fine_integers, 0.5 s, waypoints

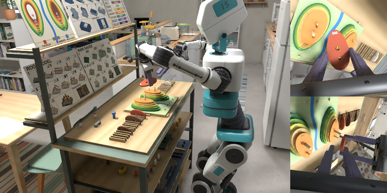R 433 -70 1076, 41 73 -54, 5 57 82, 26. L 480 8 1050, 0 -41 -91, 56 -75 34, 59. Base. Camera 8 1482 1574, 30 -88 -38, -95 -31 -4
43342,-6997,107599,3404,24609,12611,2604,47988,771,105011,26100,8060,-1773,5861,0,0,0

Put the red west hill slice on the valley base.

44845,-12604,107439,1944,28224,9921,2604,49193,3499,103540,20357,21485,-2576,4872,8,-3,-3
